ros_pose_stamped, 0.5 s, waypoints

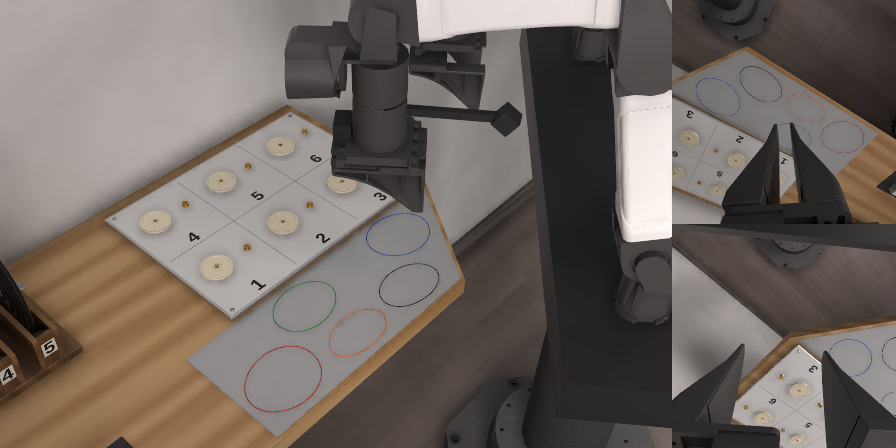R 271 4 966, 0 -4 -100, 1 100 -4, 75. L 343 302 1001, -3 -4 -100, 0 100 -4, 12. Camera 354 1035 1622, 8 -74 -67, -99 -11 0
right_pose: {position: {x: 0.2714, y: 0.0041, z: 0.9664}, orientation: {x: -0.003, y: -1.000, z: 0.021, w: 0.001}}
right_gripper: {position: 0.0750}
left_pose: {position: {x: 0.3429, y: 0.3017, z: 1.0008}, orientation: {x: -0.001, y: -1.000, z: 0.020, w: 0.013}}
left_gripper: {position: 0.0121}

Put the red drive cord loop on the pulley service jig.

right_pose: {position: {x: 0.2550, y: -0.0669, z: 0.9699}, orientation: {x: -0.024, y: -1.000, z: 0.015, w: 0.001}}
left_pose: {position: {x: 0.4098, y: 0.3340, z: 0.9312}, orientation: {x: -0.129, y: -0.991, z: 0.022, w: 0.010}}
left_gripper: {position: 0.0000}
